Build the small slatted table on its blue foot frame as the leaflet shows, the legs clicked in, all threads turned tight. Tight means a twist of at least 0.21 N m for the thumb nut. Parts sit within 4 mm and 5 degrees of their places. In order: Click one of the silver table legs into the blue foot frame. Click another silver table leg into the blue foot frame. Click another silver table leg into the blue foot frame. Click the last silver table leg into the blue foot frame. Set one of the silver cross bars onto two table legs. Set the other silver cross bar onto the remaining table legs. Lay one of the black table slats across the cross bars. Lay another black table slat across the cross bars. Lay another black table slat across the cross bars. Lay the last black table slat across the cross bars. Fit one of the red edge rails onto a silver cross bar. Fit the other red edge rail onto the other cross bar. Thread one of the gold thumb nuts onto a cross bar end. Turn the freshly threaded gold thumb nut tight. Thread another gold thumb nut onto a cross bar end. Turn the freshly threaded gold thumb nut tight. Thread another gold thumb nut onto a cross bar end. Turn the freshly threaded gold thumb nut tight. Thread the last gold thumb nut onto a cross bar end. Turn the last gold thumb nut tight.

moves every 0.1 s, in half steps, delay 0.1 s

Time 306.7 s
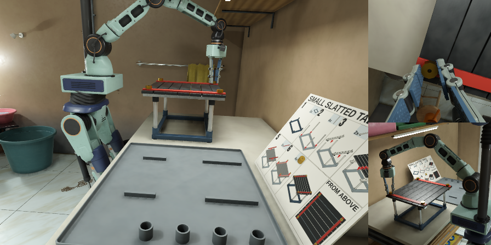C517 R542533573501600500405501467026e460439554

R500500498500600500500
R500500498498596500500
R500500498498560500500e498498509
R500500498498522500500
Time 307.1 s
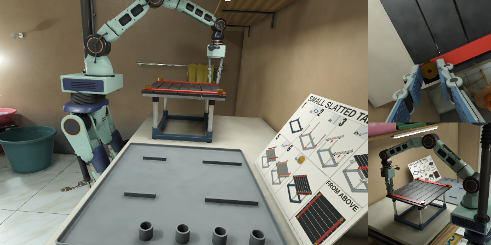C517 R542533573500600500406500535027e459439558

hold
hold
R500500500500502500510
R500500500500500500508
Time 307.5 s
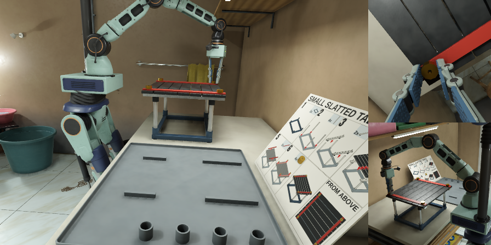C517 R542533573500600499408501539027e459438557

hold
hold
hold
hold
R500484500
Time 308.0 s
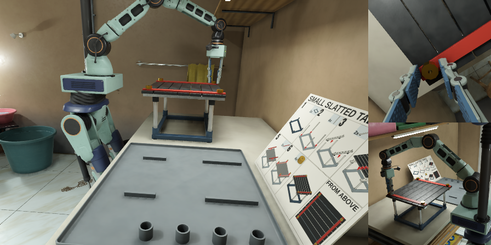C517 R542533573500600499408501539035e459438557

R496466499
R475456498
R451458494
R428462491
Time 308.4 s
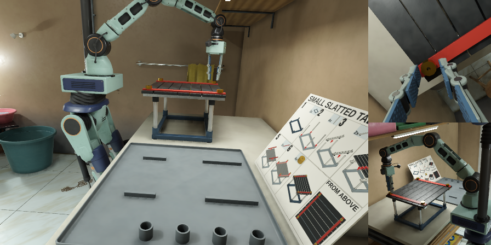C517 R539526572501600499408501539035e453432557

R417468488500502500500
R410470487
R414472486
R423476488
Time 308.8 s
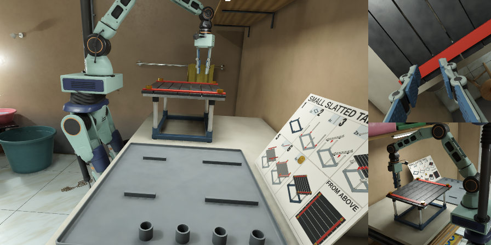C517 R521519570502600499408502539035e436419555

R438482491
R457488494
R472492497
R487496499
